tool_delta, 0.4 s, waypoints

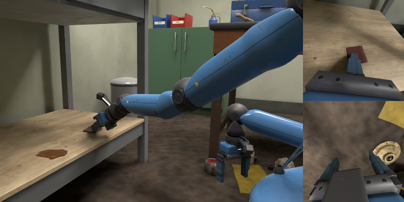R 292 433 851, 0 100 0, 93 0 36, 94. L -239 322 1054, -65 57 50, 60 -1 80, 0. Camera 590, 0 19 98, 100 -1 0

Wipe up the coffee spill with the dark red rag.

R500499500 L482481484508479494501
